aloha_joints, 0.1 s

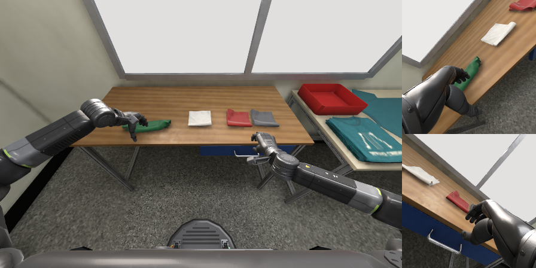R joints 30 64 -61 121 -13 -53 85, 470 -266 911, 48 0 -88, 88 0 48, 29, tips 15 25 125, 21 69 125, 4 68 125, -13 69 122, -28 71 110. L joints 56 62 -59 106 57 -61 31, 502 289 971, 0 0 -100, -98 21 0, 83, tips 15 2 125, 21 -96 126, 4 -95 125, -12 -96 122, -28 -97 106. Torso joints 356. Base. Head 0 49. Camera 72 0 1446, 66 0 -76, 0 -100 0
[0.977, 1.081, -1.034, 1.857, 0.989, -1.071, 0.550, 0.86, 0.015, 0.002, 0.125, 0.021, -0.096, 0.126, 0.004, -0.095, 0.125, -0.012, -0.096, 0.122, -0.028, -0.097, 0.106, 0.517, 1.116, -1.073, 2.112, -0.220, -0.921, 1.492, 0.30, 0.015, 0.025, 0.125, 0.021, 0.069, 0.125, 0.004, 0.068, 0.125, -0.013, 0.069, 0.122, -0.028, 0.071, 0.110, 0.356, 0.000, 0.000, 0.000, -0.001, 0.849]

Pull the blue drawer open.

[0.977, 1.081, -1.034, 1.857, 0.989, -1.071, 0.550, 0.87, 0.015, 0.002, 0.125, 0.021, -0.096, 0.126, 0.004, -0.096, 0.125, -0.012, -0.097, 0.122, -0.028, -0.097, 0.106, 0.357, 1.067, -1.056, 2.051, -0.555, -0.898, 1.676, 0.30, 0.015, 0.025, 0.125, 0.021, 0.069, 0.125, 0.004, 0.068, 0.125, -0.013, 0.069, 0.122, -0.028, 0.071, 0.110, 0.356, 0.000, 0.000, 0.000, -0.001, 0.848]
